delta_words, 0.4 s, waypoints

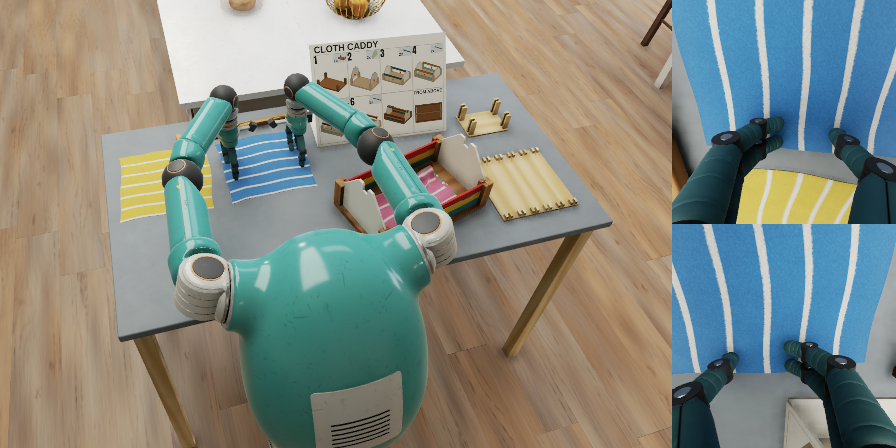R -62 1211 1293, -2 100 4, -33 -4 94, 50, tips 0 -59 145, 12 8 147, -12 8 147. L -249 1213 1230, -1 100 3, 32 3 -95, 50, tips 0 59 146, 12 -8 146, -12 -8 146. Base. Camera 2090, 4 77 64, 100 -5 0

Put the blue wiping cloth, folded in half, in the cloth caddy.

R left 1 down 7 away 1 close 1t500500500i500500500m500500500 L down 8 open 1t500500500i500500500m500500500 B500500500
